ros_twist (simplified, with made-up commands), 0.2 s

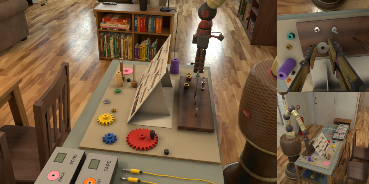R 360 -232 143, 1 -1 -100, 38 93 -1, 30. Base. Camera 886 885 751, -16 -83 -53, -98 19 0

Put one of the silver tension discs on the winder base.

twist: {linear: {x: -0.040, y: 0.175, z: -0.050}, angular: {x: 0.00, y: 0.00, z: 0.00}}
gripper: {position: 0.024}
cmd_vel: {linear: {x: 0.000, y: 0.000}, angular: {z: 0.00}}
